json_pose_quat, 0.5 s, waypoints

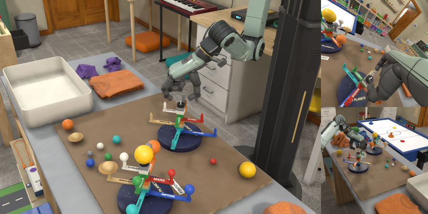R 465 283 945, 2 0 -100, 99 -12 2, 32, tips 23 22 136, 21 93 140, 8 52 89, -13 48 80. Base. Camera 691 1274 1543, -13 -84 -53, -99 16 0
{"arm": {"position": [0.465, 0.283, 0.945], "rotation": [0.008, 0.748, 0.663, 0.009], "gripper": 0.032, "thumb": [0.023, 0.022, 0.136], "index": [0.021, 0.093, 0.140], "middle": [0.008, 0.052, 0.089], "ring": [-0.013, 0.048, 0.080]}, "base": [0.000, 0.000, 0.000]}

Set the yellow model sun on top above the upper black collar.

{"arm": {"gripper": 0.082, "thumb": [0.020, -0.013, 0.148], "index": [0.020, 0.124, 0.149]}}
